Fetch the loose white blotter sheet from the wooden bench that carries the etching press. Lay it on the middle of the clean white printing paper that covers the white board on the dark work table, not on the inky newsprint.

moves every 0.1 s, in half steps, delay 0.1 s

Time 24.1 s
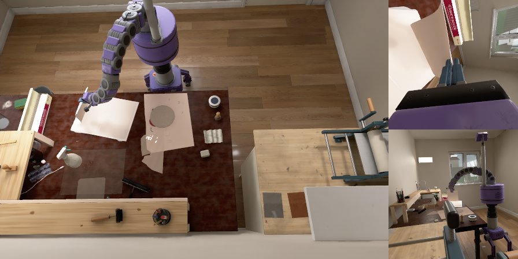C569 R298848436415549519452413511006e377773458

hold
hold
hold
hold
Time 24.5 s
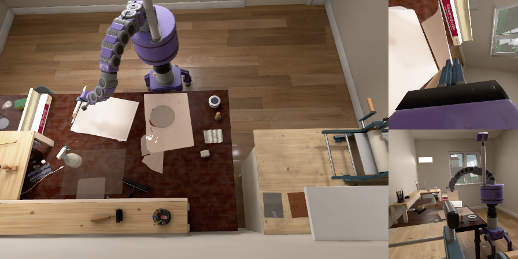C569 R298848437415550519452413511006e375771459

hold
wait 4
R501496504
R498496506 B500500501
R495496507 B500500503
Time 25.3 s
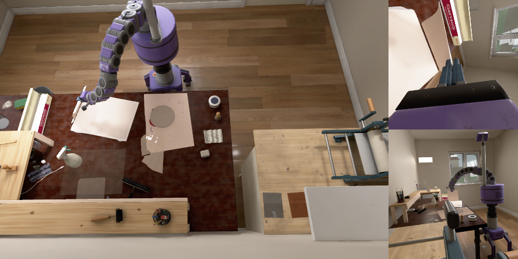C569 R298848437415550519452413511006e375771459

R492496510499502502500 B499500504
R489496513499504502500 B499500506
R486496516500504500500 B499501507
R481496519500504500500 B498501509
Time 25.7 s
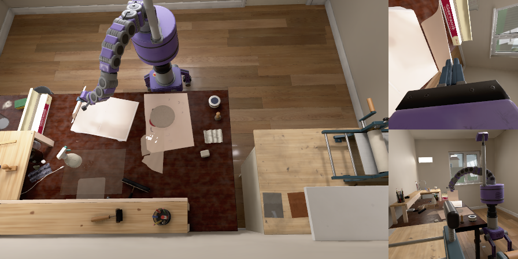C569 R298848437415549519452413511006e376772459

R478496520500504500500 B498501510
R477496524500504500500 B498501511
R471496528500506500500 B498501513
R470496530500506500500 B498501515
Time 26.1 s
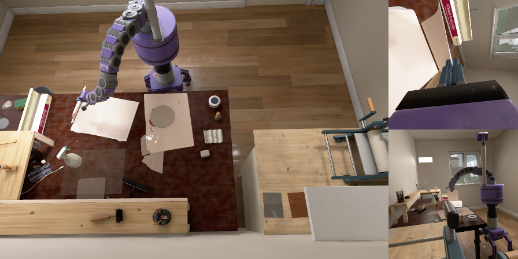C569 R297848437415549520452413511006e376772458

R468496531499506502500 B497501516
R465496532499506502500 B497501516
R465494534500506500500 B497501517
R460496537500508500500 B497501519
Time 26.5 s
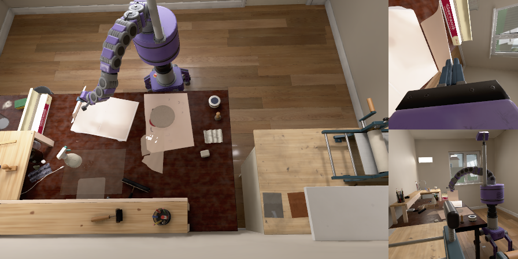C569 R298848437415549519452413511006e376772458

R458496541500508500500 B496501520
R456496542498508499500 B496502521
R456494542498510499500 B497502521
R454496541499510502500 B496501522
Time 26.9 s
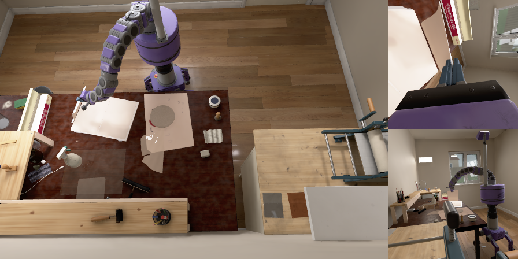C569 R298848437415550519452413511006e377772459

R451496544499508502500 B496501523
R452494547500508500500 B496502523
R451496544500510500500 B496502523
R451498544500510500500 B496501523
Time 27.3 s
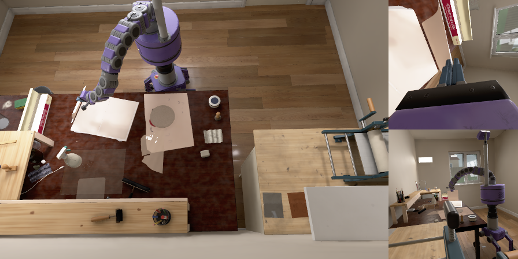C569 R297848437415550520452413511006e378773459

R452498547500508500500 B496501524
R449498550500510500500 B496502525
R449496548499510502500 B496502524
R450498546499508502500 B496502524
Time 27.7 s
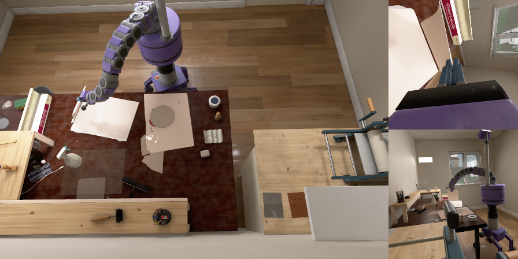C569 R297847437415549520452413511006e379774458

R450498546500508500500 B496502524
R450496546500510500500 B496501524
R451496544500510500500e471518511 B496501523
R453496545500508500500 B496502522
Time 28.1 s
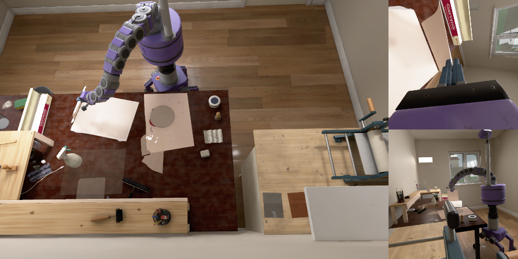C569 R298848437415549520452413511006e381775458

R453496543499508502500 B496502522
R456496542499508502500 B496501522
R459496539500508500500 B496501520
R459496539498508499500 B497501519
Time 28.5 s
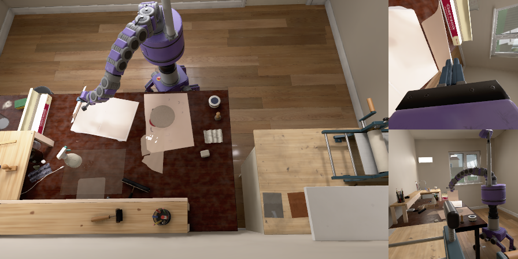C569 R298848437415549519452413511006e383778459

R460496537498508499500 B497501518
R462496536500508500500 B497502518
R467494533499506502500 B497502517
R469496527499506502500 B497501515
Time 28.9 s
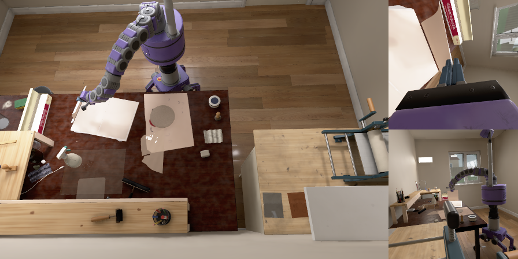C569 R298848437415550520452413511006e384778459

R471496528500506500500 B498501513
R472496526500504500500 B498501513
R475496523500504500500 B498500512
R480494521 B498500509
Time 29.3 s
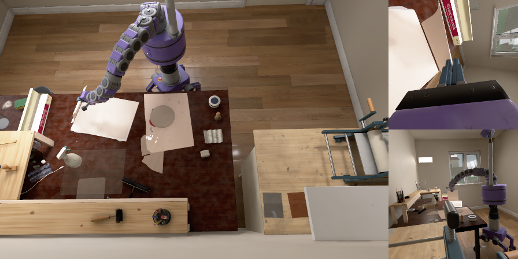C569 R298848437415549520452413511006e385779458

R481496519500502500500 B499501508
R487496514500504500500 B499501507
R490496509 B499500505
R494496511 B499500504
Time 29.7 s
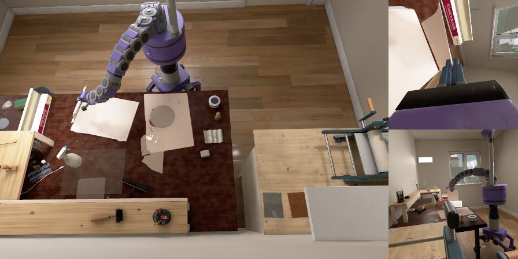C569 R298848437415549520452413511006e385779458

R495496509
R499496504
hold
hold
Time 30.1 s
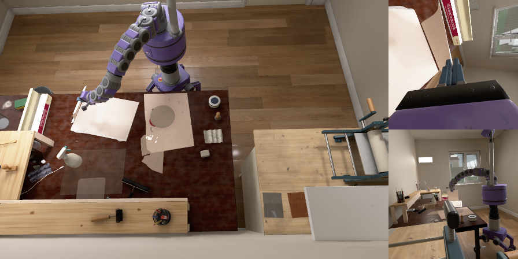C569 R298848437415549519452413511006e386779459

hold
hold
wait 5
R510506501
R524518498
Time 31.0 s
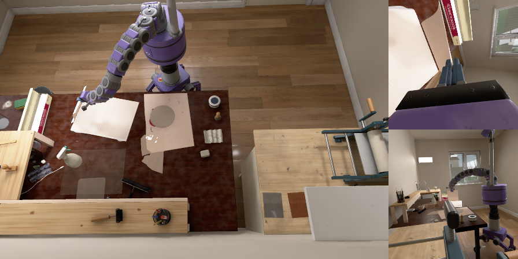C569 R298848437415549519452413511006e386779459

R542534494
R558550491
R570560486
R576566484
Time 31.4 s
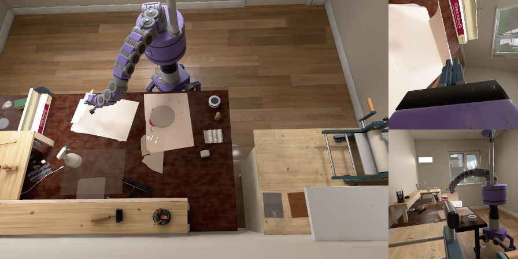C569 R308858435415549519452413510006e392785456

R577568485499500497500
R577570485
R577570485
R576568482
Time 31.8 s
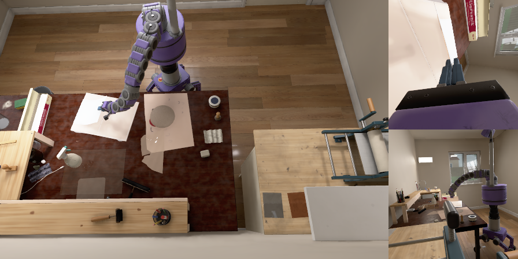C569 R326874431415550519451413511006e404797452

R572566487
R565560489
R554550491e530554492
R541540491e522540497
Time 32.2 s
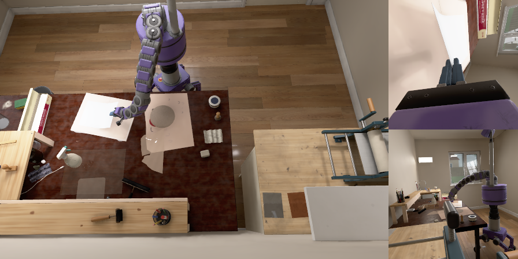C569 R341889427416550519451413510006e416810449

R527524495e515528499
R519514500e507520498
Re501514498
R501498503
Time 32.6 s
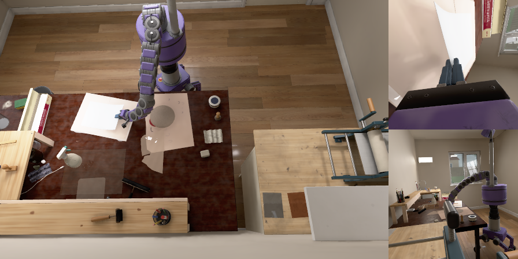C569 R347894426416550519451414511006e419816448

hold
hold
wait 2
R499492504499500502540
R499486504499500502540
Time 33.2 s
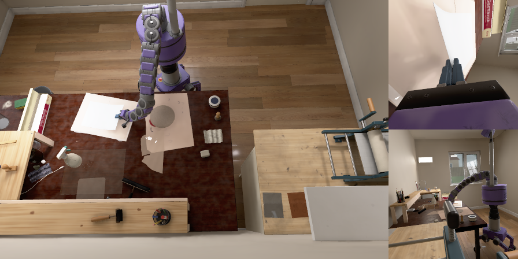C569 R347894426416550519451414511006e419816448

R501482503500500500540
R506480500500500500540
R520480497498500499540
R536480494498500499540
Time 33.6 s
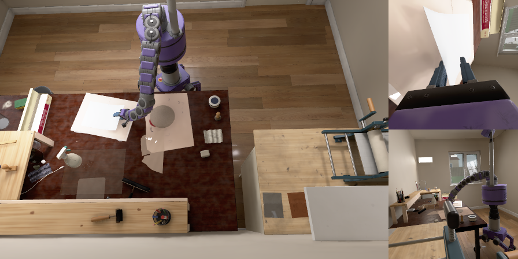C569 R348891426415550519451413511039e420814448

R552478491500500500540
R561478490500500500540
R561470490500500500533
R554456491
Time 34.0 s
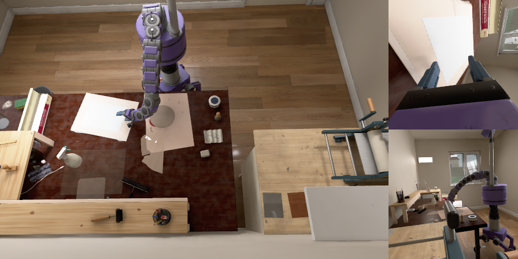C569 R360887423415550518451414511075e427808447

R544436494
R531420496
R520414498
R513414500
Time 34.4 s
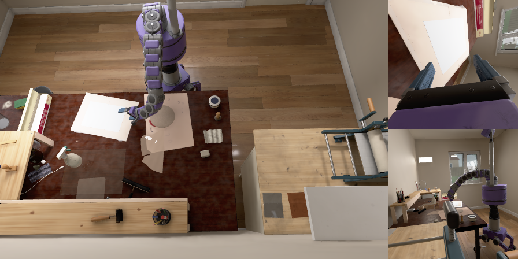C569 R369873421415550517451414511094e433796446

R506434502
R502454501
R499478502
hold
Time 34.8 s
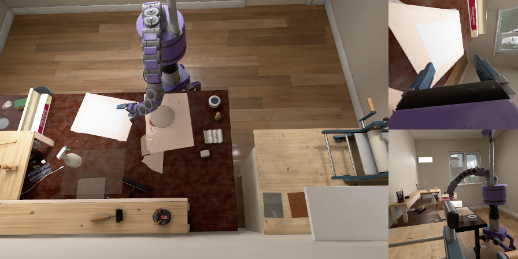C569 R370861421415550518451414511094e434782447

hold
R501496504
hold
hold
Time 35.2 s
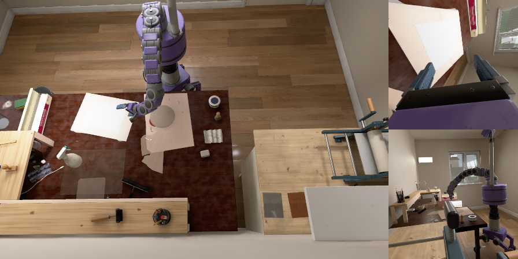C569 R370861421415550518451414511094e434782447

hold
hold
hold
hold
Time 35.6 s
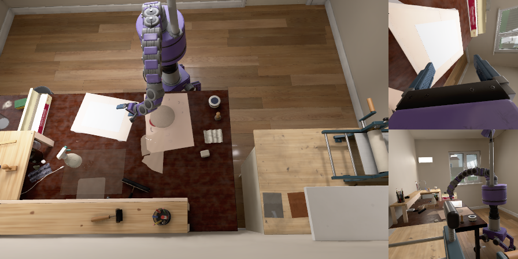C569 R370861421415550518451413511094e434782447

done
